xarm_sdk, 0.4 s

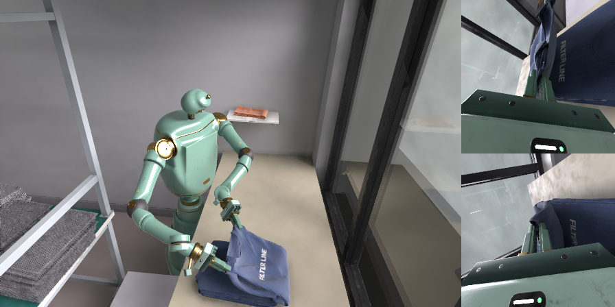R 623 -457 981, 84 32 -44, -41 -17 -90, 7. L 531 -234 975, 81 -49 -31, -46 -21 -86, 8. Base. Camera 1044 -1052 1877, -50 73 -47, 82 57 1
right.set_servo_cartesian([622.5, -457.3, 981.3, -116.3, -0.8, -68.4])
right.set_gripper_position(55)
left.set_servo_cartesian([531.3, -233.6, 975.0, -109.8, -23.3, -113.1])
left.set_gripper_position(59)
base.move(0.0, 0.0, 0.0)

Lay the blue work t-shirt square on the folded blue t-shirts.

right.set_servo_cartesian([613.1, -460.9, 971.3, -116.3, -0.7, -67.9])
right.set_gripper_position(49)
left.set_servo_cartesian([522.5, -236.8, 964.2, -109.8, -23.2, -113.1])
left.set_gripper_position(55)
base.move(0.1, 0.0, 0.0)
